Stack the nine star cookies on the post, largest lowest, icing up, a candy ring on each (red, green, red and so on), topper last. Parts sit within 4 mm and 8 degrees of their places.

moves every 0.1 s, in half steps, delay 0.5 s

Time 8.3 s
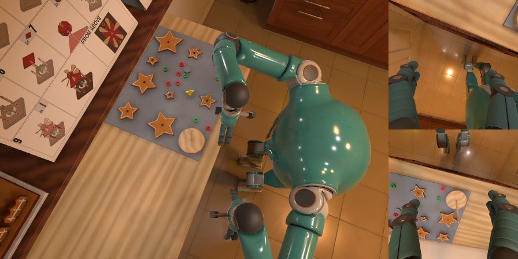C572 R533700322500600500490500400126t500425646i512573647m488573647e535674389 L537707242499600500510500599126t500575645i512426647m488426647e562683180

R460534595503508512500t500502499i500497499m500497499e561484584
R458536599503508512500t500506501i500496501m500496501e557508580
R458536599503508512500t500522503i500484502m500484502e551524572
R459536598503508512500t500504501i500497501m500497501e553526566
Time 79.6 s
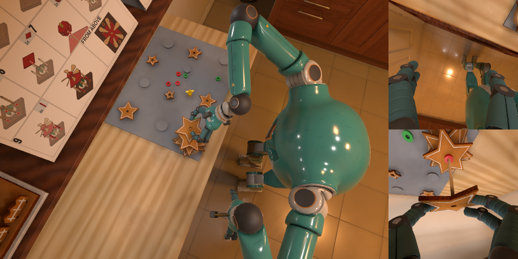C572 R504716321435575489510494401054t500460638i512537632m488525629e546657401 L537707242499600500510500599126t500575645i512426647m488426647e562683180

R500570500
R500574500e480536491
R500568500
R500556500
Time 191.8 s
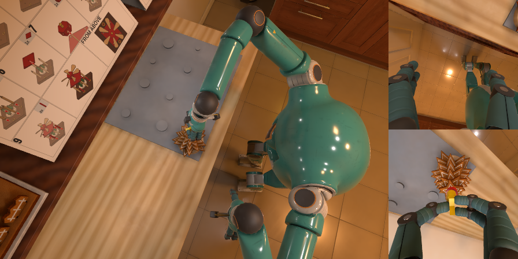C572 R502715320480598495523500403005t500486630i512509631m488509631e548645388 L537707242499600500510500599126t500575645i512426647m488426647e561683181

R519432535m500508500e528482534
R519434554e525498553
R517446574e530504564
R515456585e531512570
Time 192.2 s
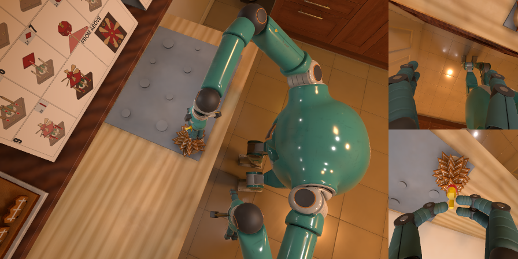C572 R503708321480598495523500403019t500480630i512516631m488516631e550643389 L537707242499600500510500599126t500575645i512426647m488426647e561683181

R513466579e526518564
R512474568
R508478551
R508482535
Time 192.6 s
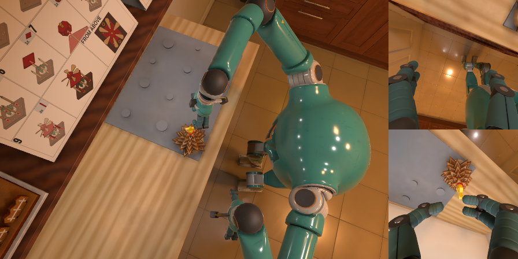C572 R507694332480598495523500403032t500475629i512524631m488524631e557641399 L537707242499600500510500599126t500575645i512426647m488426647e562683180

R505490516
hold
R500500500
hold
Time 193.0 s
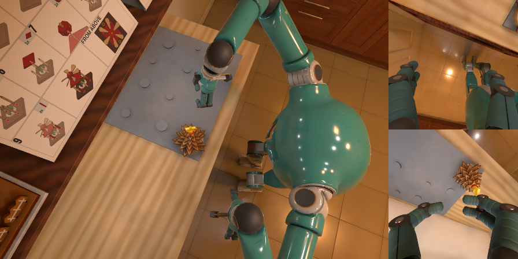C572 R510688347480598495523500403032t500475629i512524631m488524631e562644411 L537707242499600500510500599126t500575645i512426647m488426647e562683180

hold
hold
hold
hold
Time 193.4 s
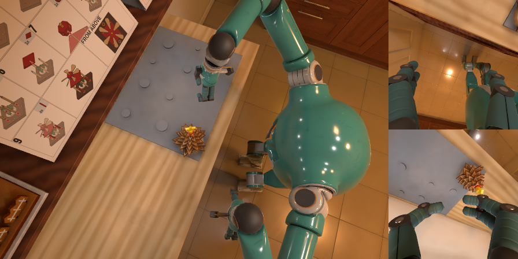C572 R510686349480598495523500403032t500475629i512524631m488524631e563644412 L537707242499600500510500599126t500575645i512426647m488426647e562683180

hold
hold
hold
hold
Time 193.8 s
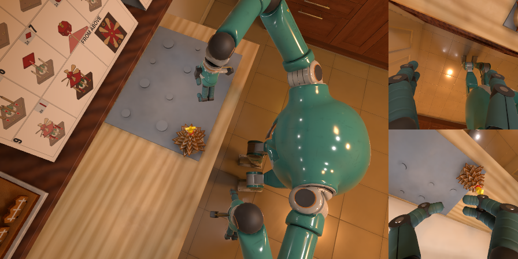C572 R510686349480598495523500403032t500475629i512524631m488524631e563644412 L537707242499600500510500599126t500575645i512426647m488426647e562683180

hold
hold
hold
hold
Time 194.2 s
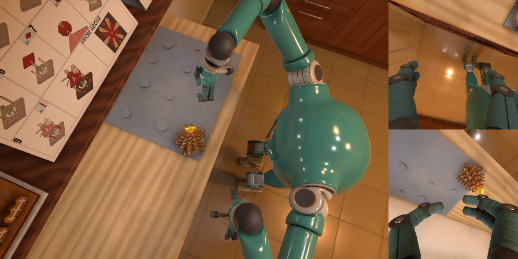C572 R510686349480598495523500403032t500475629i512524631m488524631e563644412 L537707242499600500510500599126t500575645i512426647m488426647e562683180

done
